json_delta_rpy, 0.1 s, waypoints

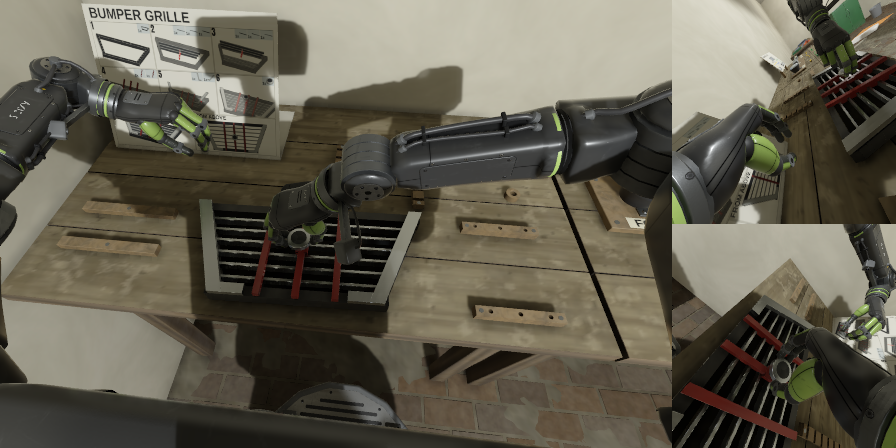R 382 106 74, 14 2 -99, -4 100 1, 35, tips 15 21 124, 24 71 125, 6 72 125, -10 43 56, -22 41 51. L 547 340 117, 7 -42 -90, -15 89 -43, 24, tips 15 -27 124, 24 -66 126, 6 -66 125, -10 -40 66, -21 -39 60. Base. Head 6 55. Camera 96 10 544, 57 6 -82, 11 -99 0

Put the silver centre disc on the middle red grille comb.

{"right": {"position": {"x": 0.0, "y": -1.3, "z": -4.3}, "grip": 0.22, "thumb": {"thumb_x": 0.9, "thumb_y": 15.3, "thumb_z": -3.3}, "index": {"index_x": -1.6, "index_y": -6.3, "index_z": -1.6}, "middle": {"middle_x": -0.3, "middle_y": -8.4, "middle_z": -2.5}, "ring": {"ring_x": -0.2, "ring_y": 0.2, "ring_z": -0.1}, "little": {"little_x": 0.7, "little_y": -0.8, "little_z": 0.5}}, "left": {"position": {"x": 0.0, "y": 0.5, "z": -0.2}, "rotation": {"roll": 0.0, "pitch": 0.4, "yaw": 0.3}, "grip": 0.26, "thumb": {"thumb_x": -0.8, "thumb_y": 0.7, "thumb_z": 0.1}, "index": {"index_x": 0.0, "index_y": 0.1, "index_z": 0.0}, "middle": {"middle_x": 0.0, "middle_y": -0.1, "middle_z": 0.0}, "ring": {"ring_x": 0.0, "ring_y": -0.1, "ring_z": -0.4}, "little": {"little_x": 0.4, "little_y": -0.1, "little_z": -0.3}}, "base": {"forward": -0.1, "left": 0.2, "turn_left": 0.0}, "head": {"pan": 0.4, "tilt": -0.1}}
